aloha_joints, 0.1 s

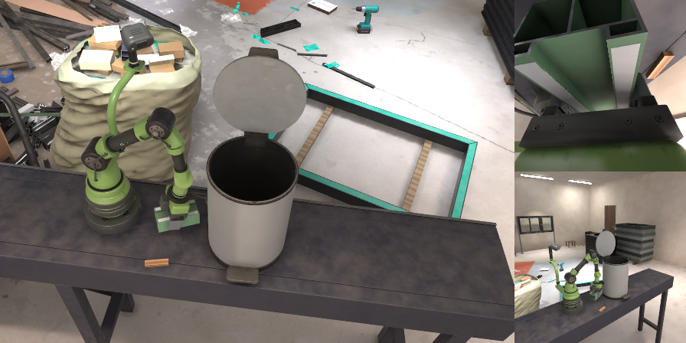R joints 5 45 127 -27 25 -16, 207 -42 71, -23 -11 -97, 42 -91 0, 60. Camera 485 -876 1240, -2 68 -74, 99 10 7
[0.089, 0.790, 2.224, -0.477, 0.437, -0.274, 0.64]

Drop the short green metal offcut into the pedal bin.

[0.094, 0.732, 2.252, -0.447, 0.447, -0.316, 0.53]
